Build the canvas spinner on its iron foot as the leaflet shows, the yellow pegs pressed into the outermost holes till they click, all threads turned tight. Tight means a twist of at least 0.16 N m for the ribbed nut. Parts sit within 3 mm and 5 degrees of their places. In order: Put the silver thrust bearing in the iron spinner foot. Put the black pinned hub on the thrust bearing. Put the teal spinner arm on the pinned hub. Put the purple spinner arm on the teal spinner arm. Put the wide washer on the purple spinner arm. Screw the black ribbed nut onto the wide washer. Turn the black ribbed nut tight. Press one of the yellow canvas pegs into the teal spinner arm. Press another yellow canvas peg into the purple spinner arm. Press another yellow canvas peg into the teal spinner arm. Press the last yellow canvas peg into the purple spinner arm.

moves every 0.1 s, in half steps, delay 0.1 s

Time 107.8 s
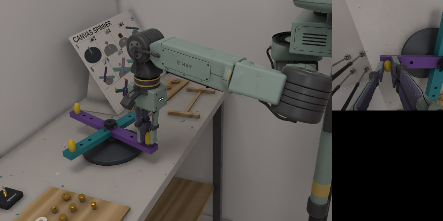C527 R482629466493600505422492562016e560580413

R500526500
hold
hold
hold
R498502499498500495500
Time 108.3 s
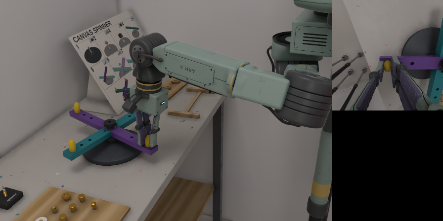C527 R482631466492600506422490562016e561581412

R497492501495500491500
R497488501492500489500
R496486503491500491516
R499490502494500495500
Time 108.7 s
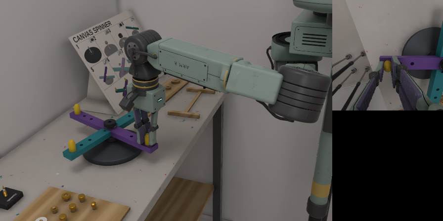C527 R482629467498600502421497562016e557577415

R499496502
hold
hold
hold
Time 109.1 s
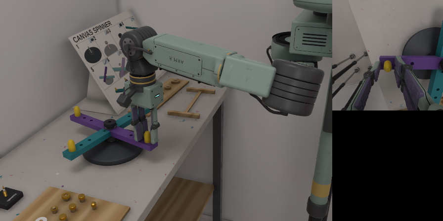C527 R482628467500600500421500562032e556576416

R500494500
R500466500
R504434500500500500540
R517410502500500500540
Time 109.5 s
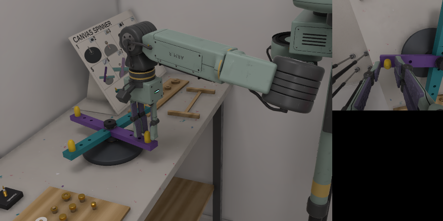C527 R482623467500600500421500562032e556575416

R528408503500500500540e510476507
R533424505501500498540e510488503
R530448503501500498540e513488502
R519472503498500499540e508490502
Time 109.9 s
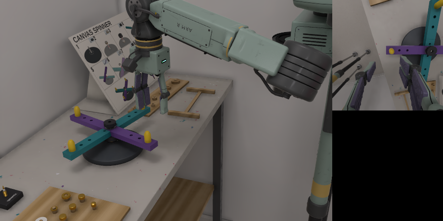C527 R488604468500600500421499562065e560568418

R506492501498500499540e502496501
R500502500501500498540
R500502500501500498538
R500500500
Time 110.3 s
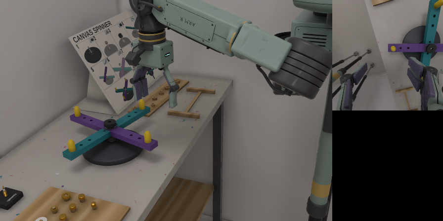C527 R489603468500600500421500562100e560568418

hold
hold
hold
hold
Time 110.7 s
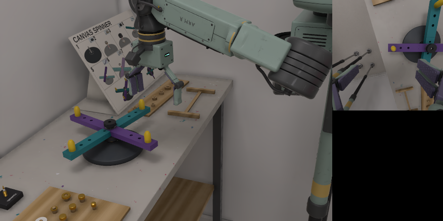C527 R489603468500600500421500562120e560568418

hold
hold
hold
hold
